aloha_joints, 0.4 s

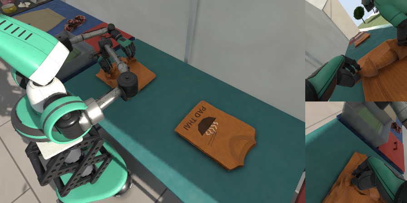R joints 101 2 -85 83 94 -76 -16, 426 157 98, 3 -29 -96, -11 95 -29, 1, tips 15 35 124, 22 50 126, 4 51 127, -13 49 122, -28 49 109. L joints 89 44 -75 59 137 -72 -79, 627 184 97, 5 -38 -93, -12 92 -38, 1, tips 18 -42 123, 29 -58 125, 4 -58 126, -13 -53 122, -27 -54 109. Torso joints 179. Base. Camera 70 -755 902, 39 50 -77, 75 -66 -5
[1.550, 0.775, -1.313, 1.036, 2.386, -1.254, -1.381, 0.01, 0.018, -0.042, 0.123, 0.029, -0.058, 0.125, 0.004, -0.058, 0.126, -0.013, -0.053, 0.122, -0.027, -0.054, 0.109, 1.760, 0.034, -1.477, 1.441, 1.633, -1.325, -0.284, 0.01, 0.015, 0.035, 0.124, 0.022, 0.050, 0.126, 0.004, 0.051, 0.127, -0.013, 0.049, 0.122, -0.028, 0.049, 0.109, 0.179, 0.000, 0.000, 0.000]

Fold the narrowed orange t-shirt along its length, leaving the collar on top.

[1.489, 0.787, -1.307, 0.933, 2.437, -1.318, -1.519, 0.00, 0.021, -0.079, 0.100, 0.020, -0.039, 0.116, 0.005, -0.043, 0.119, -0.012, -0.052, 0.122, -0.027, -0.055, 0.109, 1.746, -0.142, -1.548, 1.260, 1.605, -1.310, -0.291, 0.00, 0.021, 0.078, 0.099, 0.018, 0.024, 0.111, 0.005, 0.035, 0.118, -0.012, 0.047, 0.121, -0.028, 0.049, 0.109, 0.179, 0.000, 0.000, 0.000]
